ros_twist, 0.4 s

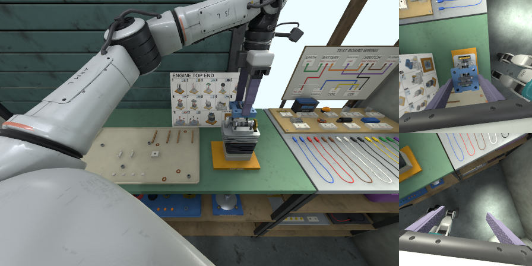R 405 -303 298, 0 0 -100, 0 -100 0, 128. L 556 150 272, 0 0 -100, -81 -58 0, 76. Base. Head 34 42. Camera 140 46 505, 62 42 -67, 56 -83 0

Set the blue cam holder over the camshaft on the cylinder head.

right_twist: {linear: {x: 0.000, y: 0.000, z: 0.000}, angular: {x: 0.00, y: 0.00, z: 0.00}}
right_gripper: {position: 0.128}
left_twist: {linear: {x: 0.012, y: -0.029, z: -0.022}, angular: {x: 0.00, y: 0.01, z: -0.05}}
left_gripper: {position: 0.066}
cmd_vel: {linear: {x: 0.000, y: 0.000}, angular: {z: 0.000}}
head: {pan: 0.00, tilt: 0.00}
